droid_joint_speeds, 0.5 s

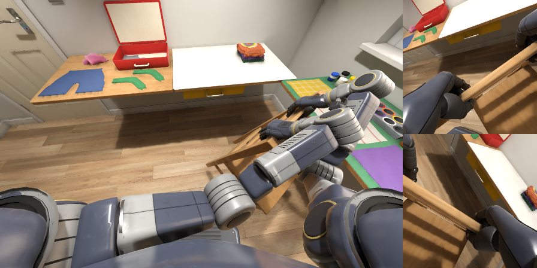R joints 43 54 -9 72 40 -110 -56, 514 -431 869, -9 -6 -99, 78 62 -10, 0, tips 18 57 118, 21 72 124, 4 66 124, -13 73 121, -28 86 109. L joints -73 73 18 34 129 99 -86, 406 -300 874, 2 -18 -98, -81 -58 9, 8, tips 15 -52 120, 20 -80 129, 0 -69 131, -13 -75 122, -28 -73 109. Torso joints 477. Base. Head 0 54. Camera 111 -7 1328, 58 0 -82, 0 -100 -1

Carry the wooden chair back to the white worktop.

[0.10, -0.02, 0.02, 0.02, 0.02, -0.05, -0.09, 1.00, 0.000, 0.000, 0.000, 0.000, 0.000, 0.000, 0.000, 0.000, 0.000, 0.000, 0.000, 0.000, 0.000, 0.000, 0.000, -0.04, 0.09, 0.01, -0.19, -0.01, -0.03, 0.13, 1.00, 0.000, 0.000, 0.000, 0.000, 0.000, 0.000, 0.000, 0.000, 0.000, 0.000, 0.000, 0.000, 0.000, 0.000, 0.000, 0.000, 0.000, 0.000, 0.000, 0.00, 0.00]
